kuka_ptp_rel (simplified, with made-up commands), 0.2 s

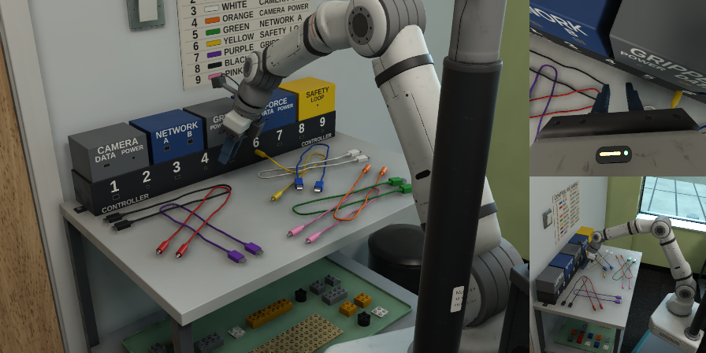R joints -16 27 91 20 41 -46, 662 224 68, 28 32 -91, 75 -66 1, 28. Torso joints 287. Camera -541 491 574, 87 -26 -42, -29 -96 -2

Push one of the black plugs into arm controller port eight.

PTP_REL {A1 -2.50, A2 0.14, A3 -0.18, A4 2.15, A5 1.87, A6 -6.34}
